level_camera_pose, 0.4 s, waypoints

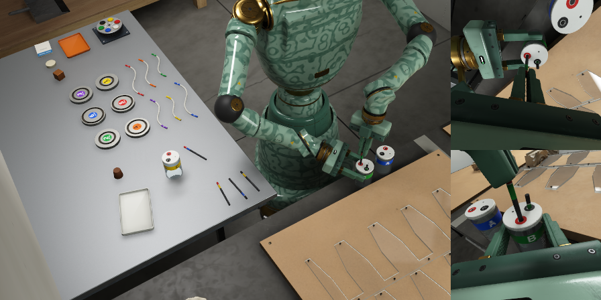R 319 1470 1180, 88 26 -40, -42 0 -91, 55. L 311 1383 1187, -16 97 -20, 82 2 -57, 5. Camera 1468, -6 75 66, 100 8 0
R580867545588526460458500409055 L578846547484597480582502443005

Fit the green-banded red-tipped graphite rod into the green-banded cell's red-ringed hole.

R580868545588526460458500409045 L578855547484597480582502443000
